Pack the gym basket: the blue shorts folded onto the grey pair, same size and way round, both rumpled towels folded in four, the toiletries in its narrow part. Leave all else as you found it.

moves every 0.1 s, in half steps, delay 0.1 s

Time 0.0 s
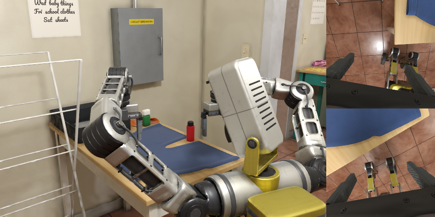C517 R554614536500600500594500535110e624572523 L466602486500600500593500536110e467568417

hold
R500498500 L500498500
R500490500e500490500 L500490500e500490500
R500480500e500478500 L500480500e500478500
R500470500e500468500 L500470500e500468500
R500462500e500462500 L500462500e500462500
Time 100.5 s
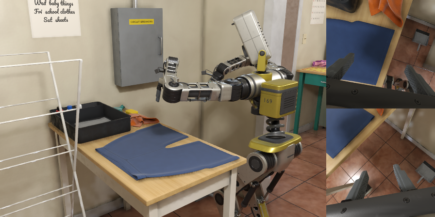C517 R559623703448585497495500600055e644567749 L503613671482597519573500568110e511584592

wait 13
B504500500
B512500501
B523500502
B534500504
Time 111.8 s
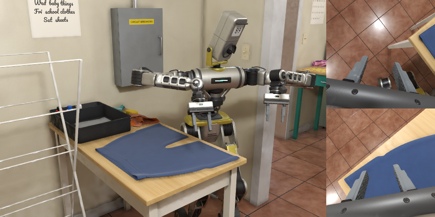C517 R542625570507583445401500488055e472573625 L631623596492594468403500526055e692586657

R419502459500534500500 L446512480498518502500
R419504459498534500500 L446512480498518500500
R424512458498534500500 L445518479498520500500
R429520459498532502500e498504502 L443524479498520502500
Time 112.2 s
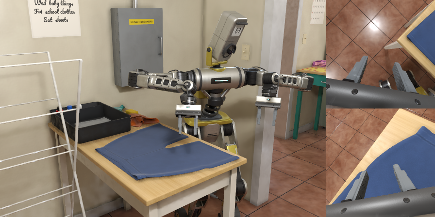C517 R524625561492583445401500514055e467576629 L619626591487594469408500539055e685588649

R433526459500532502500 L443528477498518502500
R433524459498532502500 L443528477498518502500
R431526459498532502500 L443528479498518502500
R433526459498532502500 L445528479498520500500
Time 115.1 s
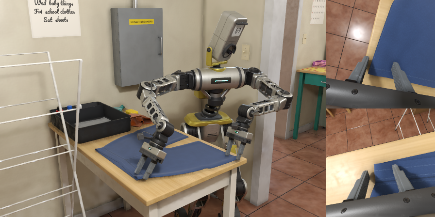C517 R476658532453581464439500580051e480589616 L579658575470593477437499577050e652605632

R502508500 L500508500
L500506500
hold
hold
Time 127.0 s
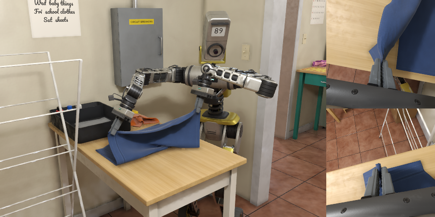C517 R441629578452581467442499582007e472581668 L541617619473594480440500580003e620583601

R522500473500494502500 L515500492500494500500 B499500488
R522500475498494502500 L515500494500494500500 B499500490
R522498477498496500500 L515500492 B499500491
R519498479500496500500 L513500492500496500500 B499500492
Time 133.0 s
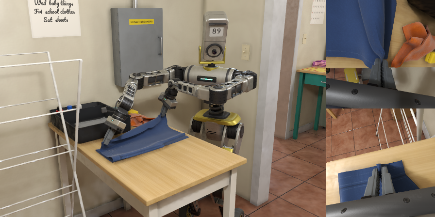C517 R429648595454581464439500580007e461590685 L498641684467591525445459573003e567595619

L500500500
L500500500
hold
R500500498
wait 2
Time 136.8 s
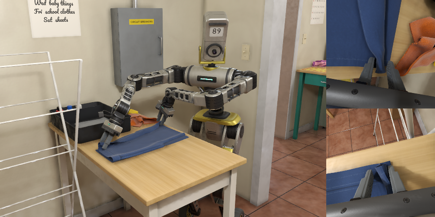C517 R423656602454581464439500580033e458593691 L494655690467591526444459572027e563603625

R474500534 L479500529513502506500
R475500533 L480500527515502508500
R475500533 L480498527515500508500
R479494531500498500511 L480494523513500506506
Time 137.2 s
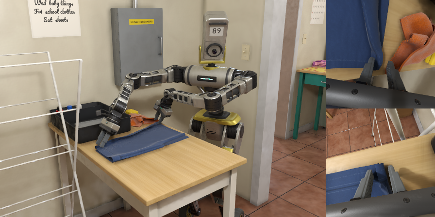C517 R419656607454581464439500580033e455592697 L490655695464587534447451570027e563607627

R496468528 L492474511e498494500
R515442521 L505450493502500502500e502470484
R526428518 L513440484
R524432518 L513444484
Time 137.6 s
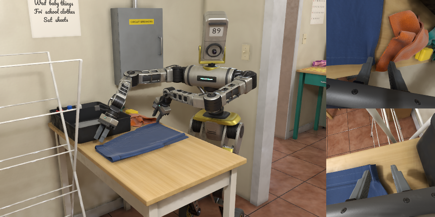C517 R417649614454581464439501579044e452588704 L488649698461583540450444566033e563605627

R514460512 L505466491
R506486503
L500500500
L500500500
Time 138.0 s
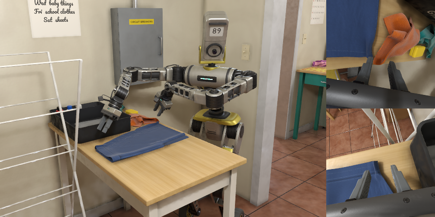C517 R421640617454581464439500579044e450584708 L489641695461583540450444566033e564602624

R502500500502498500526 L503498496500502500537
R517494507507488497500 L519494479496504497500
R535486511511474494500 L538490461491508495500
R542482515511468494500e495484519 L548488453489510494500
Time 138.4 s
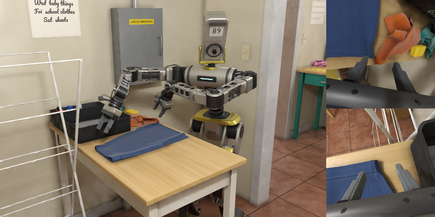C517 R422639617456582464436499577070e450584708 L491640694462583540450445567069e565601623

R542482515511468494500 L550488453489510494500
R540482514513468494500 L550488451489510492500
R542484515513468492500 L548488453489510492500
R542484517513468492500 L546486452489510494500
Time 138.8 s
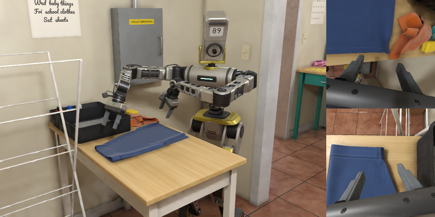C517 R430635620467587462421497561070e449581713 L500638685467587536453452574070e572597615

R542482517513468494500 L548486453487510494500
R542482515513468494500 L548488451487510492500
R542482517513468492500 L548488451489510492500
R542482517513468492500 L548488453489510492500e540478476
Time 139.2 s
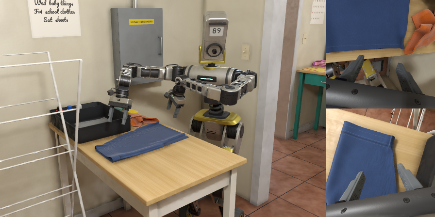C517 R441631624482592465407496537070e449579715 L512635673475592529457463582070e580593610

R542482517511468494500 L548486453489510494500e540472478
R542482517511470494500e502490500 L548486451489512494500
R542484517513470494500 L548488451489512492500
R547488507510468498500 L546490450491512495500
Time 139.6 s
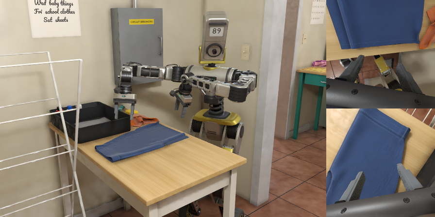C517 R449628627493595470401498516070e449578716 L522632663481595524462470587070e589588605

R552500502510466502500 L546496452493512495500
R557504497508466503500 L544498452492512497500
R557504497508466503500 L544498452492514497500
R557502497508466503500 L544498452492514497500
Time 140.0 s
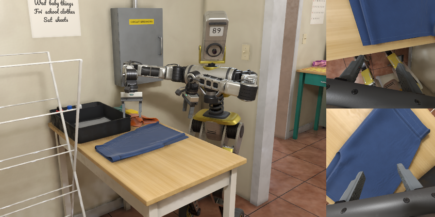C517 R461626629501598478401498488070e450576712 L533630651487597518470478593070e600587601

R557502497508466503500 L544498450492514497500
R557504497505466505500e510488473 L544498450492514497500
R555504498505466505500 L544498452493514495500
R555502498508466503500 L544496452493514495500
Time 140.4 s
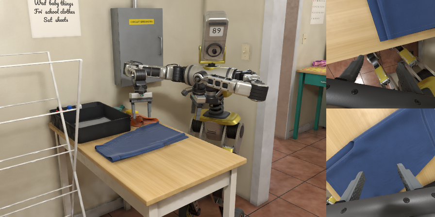C517 R474627628503599484407496462070e452575707 L543630641491599514480484597070e611586599

R557502497508466503500 L544496452492514497500
R557502497508466503500 L544498450492512497500
R555502498508466503500 L544498450492512497500
R553502498508466503500 L544498450492514497500
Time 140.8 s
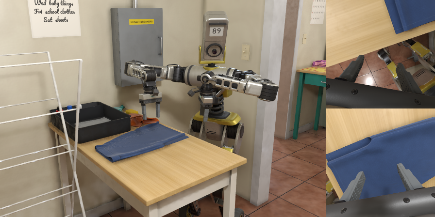C517 R486627628503599490421496439070e455574699 L553629630495599510490490599070e622586599

R555502496506466503500 L546498452492514497500
R555502496505466505500 L544498452492514497500
R555502498507466505500 L544498452492514497500
R555502498508466503500e528490460 L544498450492514497500e547492511
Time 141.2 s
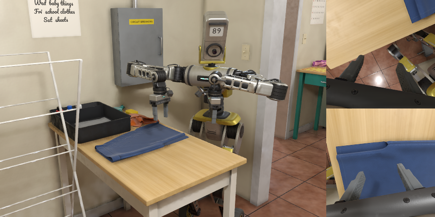C517 R498628627502600495439498421070e459573691 L563628620497600505500495600070e633586600

R551502498508470503500 L542496454492512497500
R531500497504482503500 L525496471
R510500500 L507500491498502498500
hold
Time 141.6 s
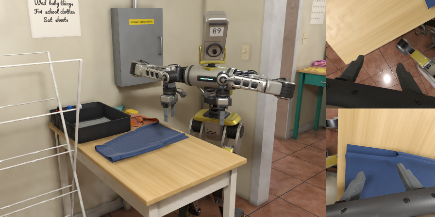C517 R508628627499600501457500410070e464572684 L571628611499600500508500600070e642585603

hold
L500498500
R500492498e500492500 L500492500e500492500
R500478500e500478500 L500478500e500478500
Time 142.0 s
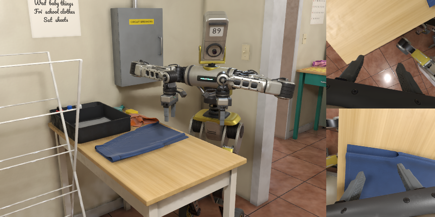C517 R508628627500600500457500410070e464572684 L571628611500600500509500600070e642585603

R500462500e500464500 L500464500e500464500
R500452500e500456500 L500452500e500456500
R500448500e500452500 L500446500e500452500
R500452500e500452500 L500450500e500454500
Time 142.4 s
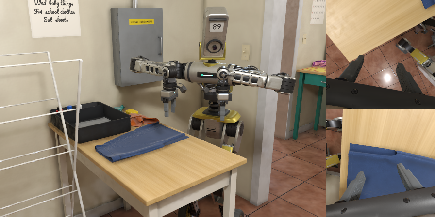C517 R508620627500600500457500410070e464565684 L571620611500600500509500600070e642578603

R500456500e500454500 L500456500e500456500
R500456500e500456500 L500456500e500456500
R500458500e500458500 L500458500e500456500
R500458500e500458500 L500458500e500458500
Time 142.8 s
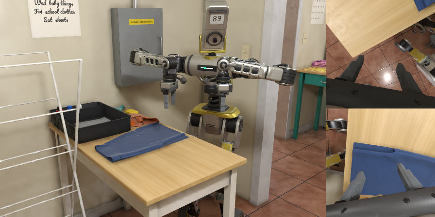C517 R508611627500600500457500410070e464554684 L571611611500600500509500600070e642568602

R500460500e500458500 L500462500e500460500
R500470500e500462500 L500472500e502462500
R500486500e498478500 L500486500e502478500
hold
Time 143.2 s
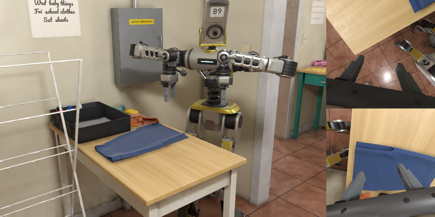C517 R508601627500600500457500410070e465545684 L571602611500600500509500600070e642559603

hold
hold
hold
hold
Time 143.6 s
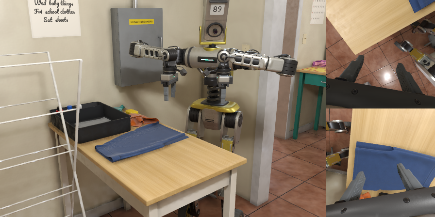C517 R508601627500600500457500410070e464545684 L571601611500600500509500600070e642558603

B506500503
B520500510
B536501517
B546501522
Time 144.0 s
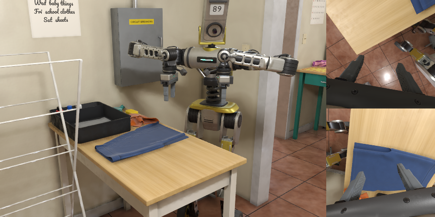C517 R508601622500600500459500409070e463545680 L571601606500600500507500600070e641558600

B548501523
B541500519
B526500512
hold
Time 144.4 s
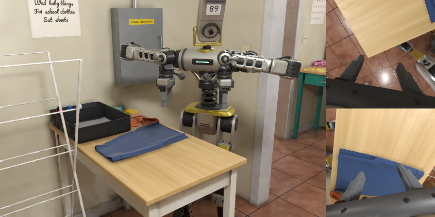C517 R504601599500600501465501406070e456545655 L568601588500600500501500600070e639558587

B499500493
B498500480
B500500468
R496502497 L496502497 B501500457
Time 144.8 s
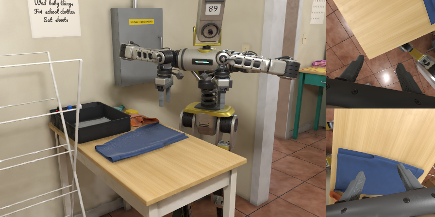C517 R501601602500600500461500408070e454545655 L564601588500600500504500600070e636558584

R498500502 L498500500 B501500448
L498498502 B501500440
B502500433
B502500427
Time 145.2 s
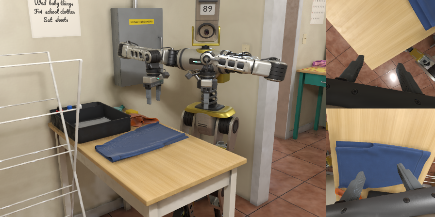C517 R487601613500600500447500415070e450545672 L547601589500600500521500598070e619558574

B502500424
B501500423
B501500424
B501500427
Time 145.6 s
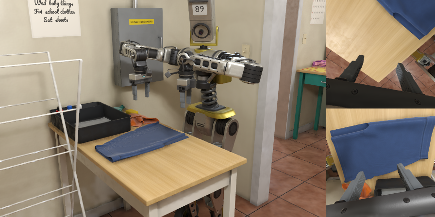C517 R471601633500600500428500430070e449545698 L524601595500600500543500590070e591558564

B502500431
B502500438
B501500446
B500500455
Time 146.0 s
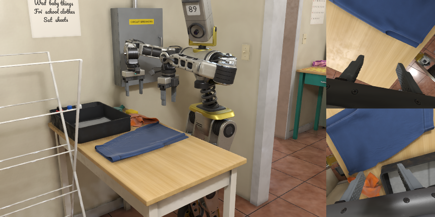C517 R461601652500600500416500446070e453545722 L505601605500600500560500580070e563558561

B500500465
B501500477
R500500498 L502500498 B501500489
R501500496
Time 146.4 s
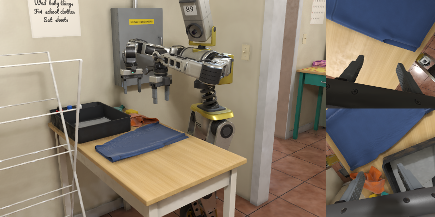C517 R458601662500600500411500454070e457545734 L497601611500600500567500574070e549558562

hold
hold
hold
R500536498500496500500 L495536505500504500500
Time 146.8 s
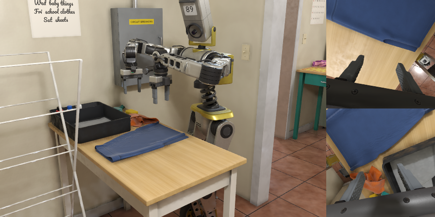C517 R458601662500600500411500454070e457545734 L498601611500600500567500574070e549558561

R501574496500492500500 L491574509500508500500
R501590496500490500500 L488590510500510500500
R501586496500490500500 L488588510500508500500
R503584494500490500500e497536491 L490586511500508500500
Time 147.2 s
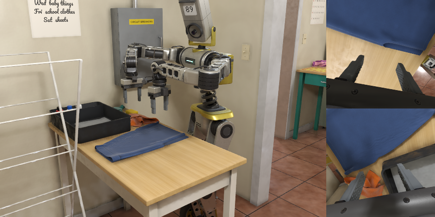C517 R458616661500600500414500449070e456551733 L496616613500600500572500570070e547564562

R503586494500492500500e498536488 L490584511500510500500e491534507
R501586496500492500500e500542488 L491584509502510502500e490532511
R501586496498490500500e500544488 L488586510502510502500e490534511
R503586496498490500500 L490588511500508500500e486538514
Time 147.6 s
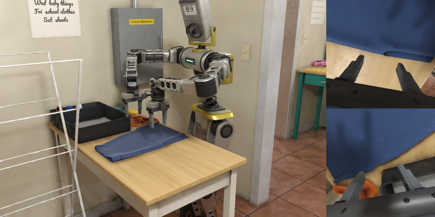C517 R458635660500600501418501443070e456560730 L493635615500600500576500565070e545572564

R503580496500492500500 L491582509500508500500
R500562498500494502500 L495562505
R500544500 L498542502
R500534500500500500500 L500534500
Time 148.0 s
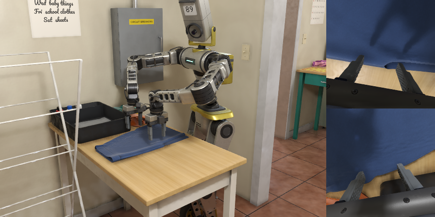C517 R458650659500600500421500439070e457569727 L492650616501600500579499561070e542580567

R500530500 L500530500
R500518500 L500518502
R500506500 L500506502
L500500500
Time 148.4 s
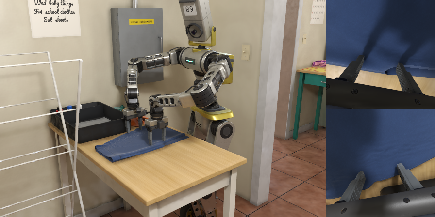C517 R458656659500600500421500439070e457573726 L492656616500600500579499561070e542583568

hold
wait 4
R502500500
hold
R500500500
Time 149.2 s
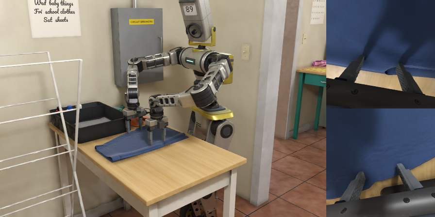C517 R459656659500600500421500439070e457573726 L492656616500600500579500561070e542583568

hold
R500504500 L500504500
R500512500 L500512498
R500518500 L500518498
R498518500 L500520500500502500500
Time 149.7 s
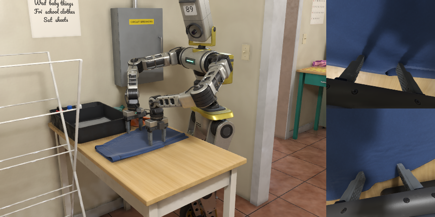C517 R459658659500600500421500439070e457574726 L492658616500600500579500561070e542583568

R498514500 L502514500
hold
L500502500
hold
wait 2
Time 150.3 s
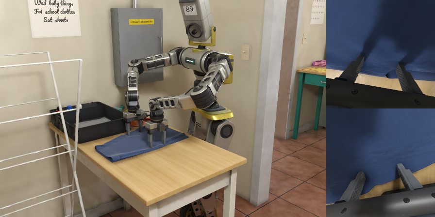C517 R459660659500600500421500439070e458575725 L492660616500600500580500561070e542584568

hold
R500504500 L500504500
R500506500
L500504500500500500500
R500506500500500500492 L500504500500500500490
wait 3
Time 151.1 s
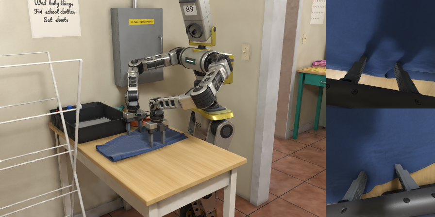C517 R459660659500600500421500439062e458576725 L492660616500600500580500561061e542584568

R500506500500500500492 L500504500500500500494
hold
hold
R500506502500500500492 L502504498500500498492
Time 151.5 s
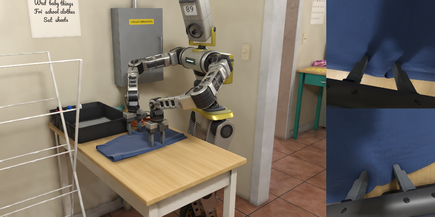C517 R459660659500600500421500439055e458576725 L492660616499600500580501561055e542584568

hold
L500504498
R500506502500500500492 L500504498500500500492
hold
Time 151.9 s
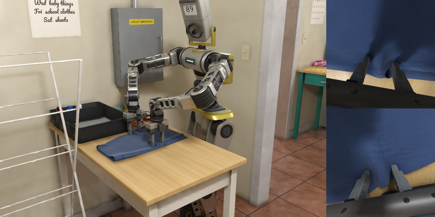C517 R459660659500600500421500439039e458576725 L492660616500600500580500560039e542584568

hold
R500506502502500500493 L500504500498498500493
hold
L502504498500500498500
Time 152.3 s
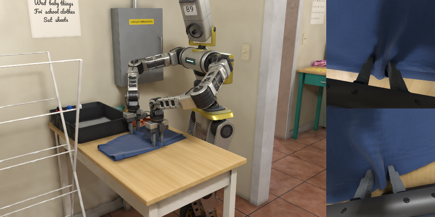C517 R459660659500600500421500439033e458576725 L492660616499600500579501561033e542584568

hold
R500506502500500500492 L500504500500500500492
hold
hold
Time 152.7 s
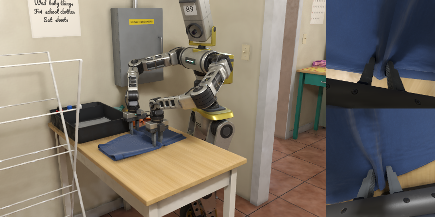C517 R458660659500600499421499439025e458575725 L492660616499600500579501561025e542584568

hold
R500508502500500500492 L500504500500500498492
hold
hold
hold
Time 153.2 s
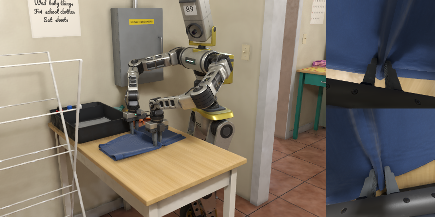C517 R458660659499600499421499439018e458575725 L492660616500600500579500561018e542584569

R501508504502500498492 L500504498500500500492
hold
hold
hold
R501510504502500500494 L500504498500500500495
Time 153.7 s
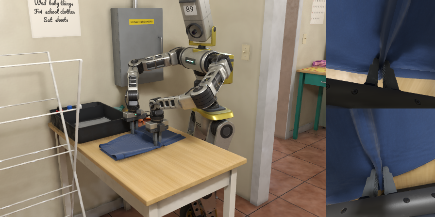C517 R458659659500600499421499439013e458575725 L492660616499600500580500561010e542584568

R501510504502500500494 L500504498500500500495
R501510504502500498495
R501510504502502498495
hold
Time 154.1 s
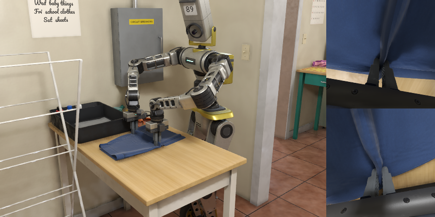C517 R458659659499600499421499438009e458575725 L492660616499600500580501560008e542584568

R501510504502500498500
hold
hold
R501494504 L500484498
R501476504 L500466498
